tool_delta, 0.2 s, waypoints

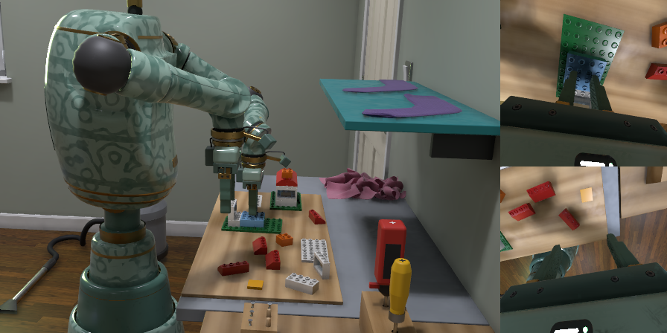R -38 362 1100, 1 100 0, -6 0 -100, 75. L 20 492 1427, 1 100 1, -10 1 -100, 23. Base. Camera 551, 1 25 97, 100 -2 0

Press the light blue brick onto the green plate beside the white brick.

R501500500500499500500 L500501500500500499477 B500501500
